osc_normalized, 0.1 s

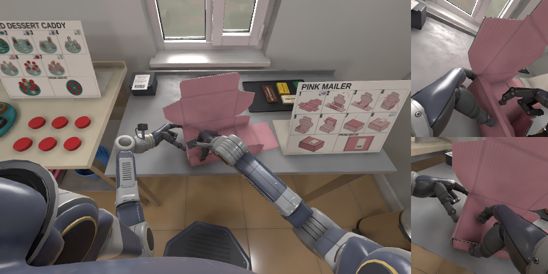R 432 93 827, -7 33 -94, 97 23 1, 64, tips 13 5 124, 23 84 125, 7 84 125, -9 41 64, -22 39 58. L 482 173 818, 11 -90 -42, -97 -18 13, 96, tips 15 13 123, 23 -100 126, 6 -106 126, -10 -40 66, -22 -39 60. Base. Head 10 57. Camera 102 13 1429, 54 10 -84, 18 -98 0

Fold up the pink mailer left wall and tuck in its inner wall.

[0.000, 0.000, 0.000, 0.000, 0.000, 0.000, -0.28, 0.000, 0.000, 0.000, 0.000, 0.000, 0.000, 0.000, 0.000, 0.000, 0.000, 0.000, 0.006, 0.000, 0.000, 0.000, 0.000, 0.000, 0.000, 0.000, 0.000, 0.000, -0.77, 0.000, 0.000, 0.000, 0.000, 0.000, 0.000, 0.000, 0.000, 0.000, 0.000, 0.000, 0.000, 0.000, 0.000, 0.000, 0.000, 0.000, 0.000, 0.000, 0.000]
